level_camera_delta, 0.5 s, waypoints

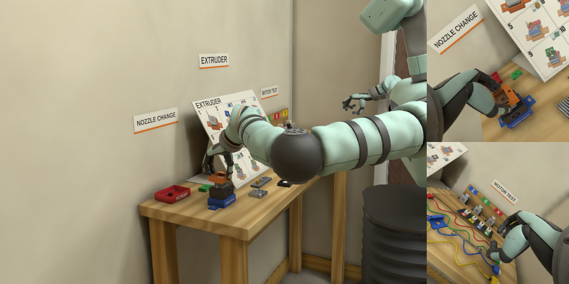R 593 273 1696, -43 90 7, -79 -41 45, 12, tips 15 22 91, 15 56 92, 5 37 62. L 7 320 1015, 6 97 21, 84 7 -54, 35, tips 12 -14 104, 16 -62 105, 3 -62 105. Base. Camera 404, -1 22 98, 100 4 0

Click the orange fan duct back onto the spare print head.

R500500500500500500499t500499500i500500500m500499501 L500506500503500490485t506453476i501533486m501519493 B500500500
